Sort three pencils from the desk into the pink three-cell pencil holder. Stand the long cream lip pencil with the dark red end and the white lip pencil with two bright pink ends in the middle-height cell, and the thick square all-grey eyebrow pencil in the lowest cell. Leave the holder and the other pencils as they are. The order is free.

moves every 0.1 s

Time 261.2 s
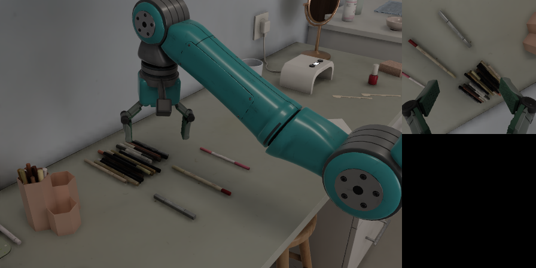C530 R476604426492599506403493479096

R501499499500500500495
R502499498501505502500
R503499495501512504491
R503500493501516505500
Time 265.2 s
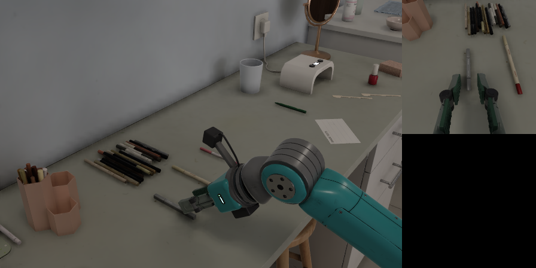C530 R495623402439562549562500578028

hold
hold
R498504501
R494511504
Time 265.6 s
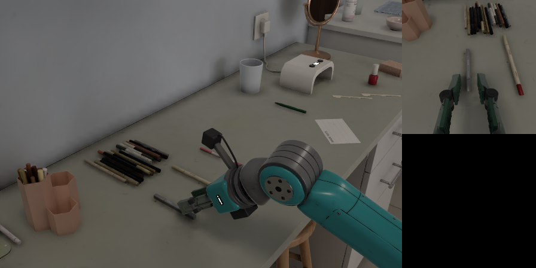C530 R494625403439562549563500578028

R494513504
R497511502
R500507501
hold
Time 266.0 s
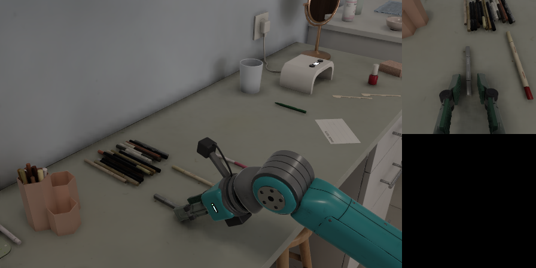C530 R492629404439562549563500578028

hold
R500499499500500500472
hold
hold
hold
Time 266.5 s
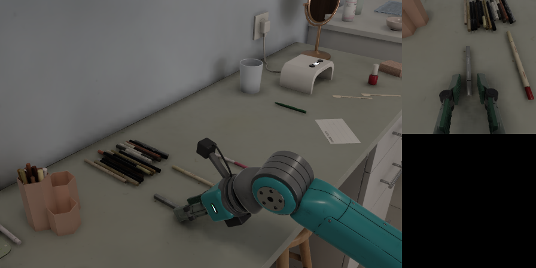C530 R492629404439562549563500578028

hold
hold
hold
hold
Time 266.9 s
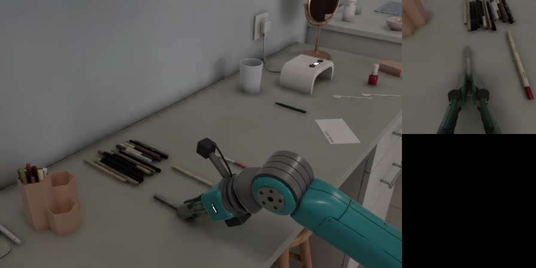C530 R492629404439562549563500578008

hold
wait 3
R501498499
R502497499
hold
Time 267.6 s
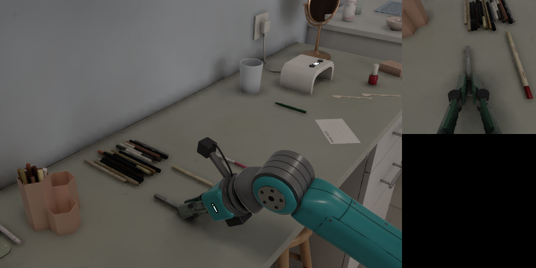C530 R492629404439562549563500578008

hold
R500497500499500501500
R497490500494502505500
R495482500488505509500
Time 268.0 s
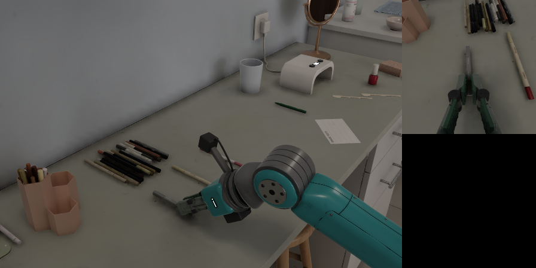C530 R491626404437562547565508576008

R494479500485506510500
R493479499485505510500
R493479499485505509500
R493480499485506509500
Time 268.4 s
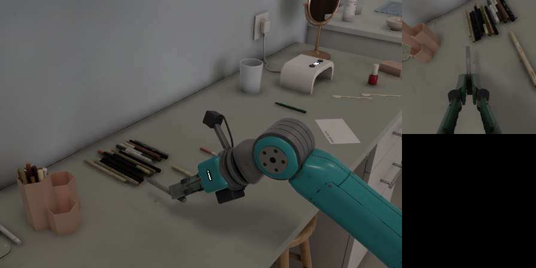C530 R488618404432562538568535565008

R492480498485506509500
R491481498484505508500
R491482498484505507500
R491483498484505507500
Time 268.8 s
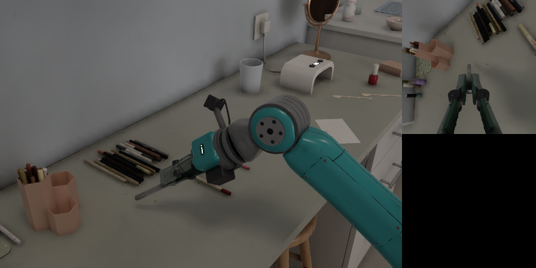C530 R484610403427562529567557548008

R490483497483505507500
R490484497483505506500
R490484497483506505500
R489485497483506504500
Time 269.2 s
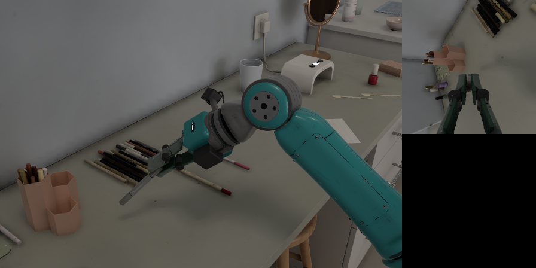C530 R479603402424562519565572524008

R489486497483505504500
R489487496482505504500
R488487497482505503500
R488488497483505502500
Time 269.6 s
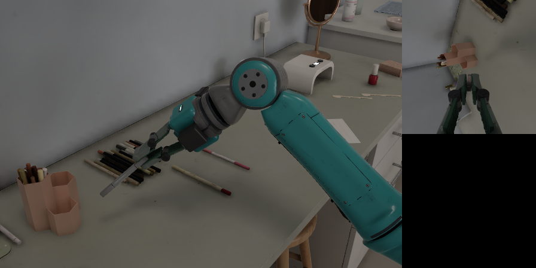C530 R473598401422562508562578498008

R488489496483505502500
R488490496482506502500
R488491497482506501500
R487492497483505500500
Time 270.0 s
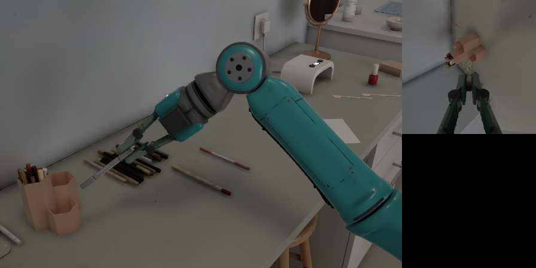C530 R467594399421562498559575471008

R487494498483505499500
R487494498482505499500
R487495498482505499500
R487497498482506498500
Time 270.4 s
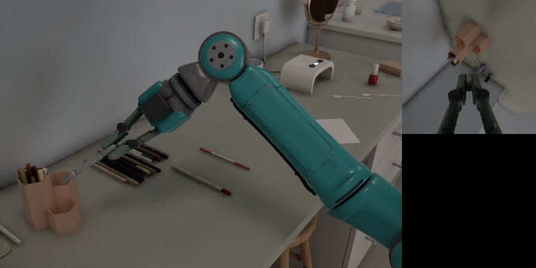C530 R461593398422561488558562447008

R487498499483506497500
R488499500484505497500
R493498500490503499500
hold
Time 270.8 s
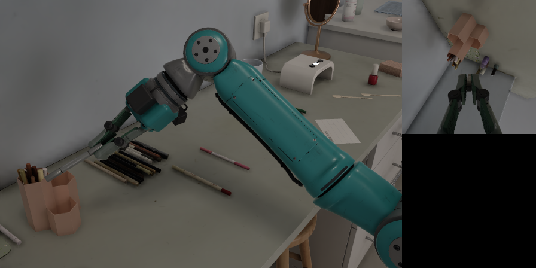C530 R457593398423561481556549433008

R501498499
hold
R501498500501499500500
R499497504505494499500
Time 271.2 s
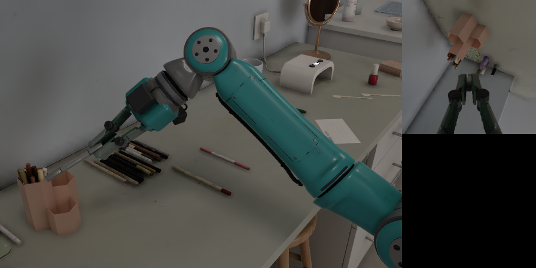C530 R457592399424561480557550435008

R496496508510489499500
R495495509512486499500
R496494509512486499500
R496495508512486498500
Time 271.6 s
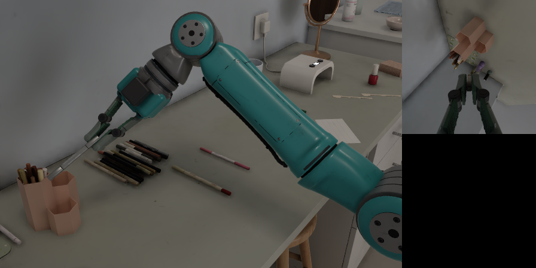C530 R454591403429566476569559458008

R495495508512487498500
R494495507512487499500
R494496505512486499500
R494496505512486499500
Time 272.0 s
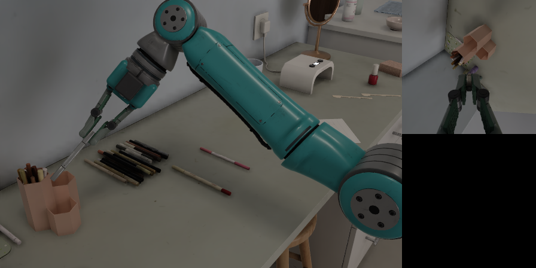C530 R451590406436572475577563485008

R495495504512487499500
R495496503512487498500
R494497503512486498500
R493497502512486499500
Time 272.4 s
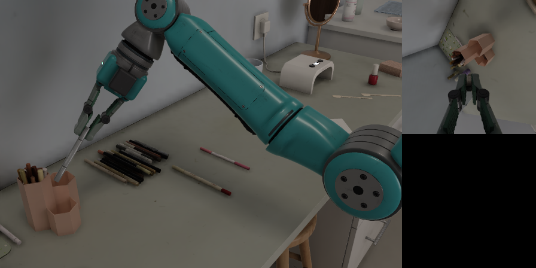C530 R448589407443578475578561513008

R494497501512487499500
R495497500512487499500
R495498499512486499500
R494498498512486499500
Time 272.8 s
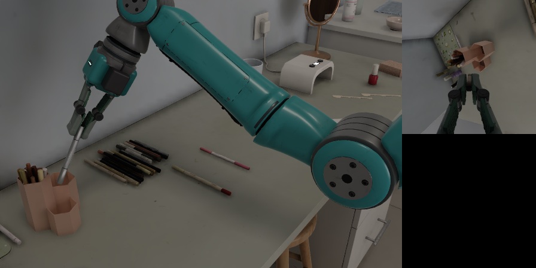C530 R445588407449583479573555540008

R494499498512487499500
R495499497512487498500
R496499496512487498500
R496500495512487499500
